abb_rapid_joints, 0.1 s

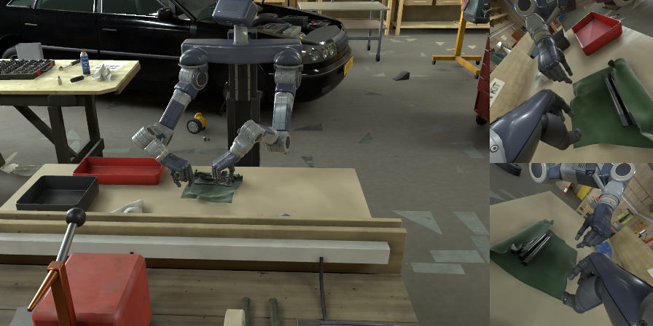R joints 38 46 -38 70 72 -97 -73, 522 -199 875, 1 13 -99, 14 98 13, 14, tips 15 26 124, 16 67 125, 6 44 74, -10 40 66, -21 39 60. L joints -13 44 -8 71 36 -92 -49, 526 -46 888, 0 0 -100, -20 98 0, 14, tips 15 -26 124, 15 -67 125, 6 -44 74, -10 -40 67, -22 -39 60. Torso joints 563. Base. Camera 2168 138 1744, -90 -5 -43, -5 100 -1
T_ROB_R: MoveAbsJ [37.9,45.6,-38.1,70.3,71.7,-97.0,-72.7], vmax, fine, tool0;
T_ROB_R: g_MoveTo 14.2;
T_ROB_R: Set_thumb [15.0,26.3,124.2];
T_ROB_R: Set_index [15.7,67.4,125.0];
T_ROB_R: Set_middle [5.8,43.5,74.2];
T_ROB_R: Set_ring [-9.9,39.9,66.0];
T_ROB_R: Set_little [-21.0,39.1,59.6];
T_ROB_L: MoveAbsJ [-13.2,44.1,-8.1,70.8,36.4,-91.8,-49.5], vmax, fine, tool0;
T_ROB_L: g_MoveTo 14.3;
T_ROB_L: Set_thumb [15.3,-26.2,124.4];
T_ROB_L: Set_index [15.1,-66.9,125.0];
T_ROB_L: Set_middle [5.9,-44.0,74.3];
T_ROB_L: Set_ring [-9.8,-40.1,66.5];
T_ROB_L: Set_little [-21.7,-38.7,59.8];
Set_torso [563.2];
Set_base [0.0,0.0,0.0];

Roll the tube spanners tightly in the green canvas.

T_ROB_R: MoveAbsJ [36.6,46.5,-39.1,70.3,70.0,-96.5,-71.1], vmax, fine, tool0;
T_ROB_R: g_MoveTo 14.0;
T_ROB_R: Set_thumb [15.1,26.2,124.2];
T_ROB_R: Set_index [15.5,67.6,125.0];
T_ROB_R: Set_middle [6.2,43.0,73.6];
T_ROB_R: Set_ring [-9.9,39.8,65.9];
T_ROB_R: Set_little [-21.6,38.8,59.7];
T_ROB_L: MoveAbsJ [-12.1,48.1,-8.5,62.8,40.2,-92.8,-59.1], vmax, fine, tool0;
T_ROB_L: g_MoveTo 14.6;
T_ROB_L: Set_thumb [15.2,-26.3,124.4];
T_ROB_L: Set_index [14.7,-67.2,124.9];
T_ROB_L: Set_middle [5.8,-43.2,74.4];
T_ROB_L: Set_ring [-9.9,-40.5,66.1];
T_ROB_L: Set_little [-21.4,-38.6,59.8];
Set_base [0.0,0.2,0.0];
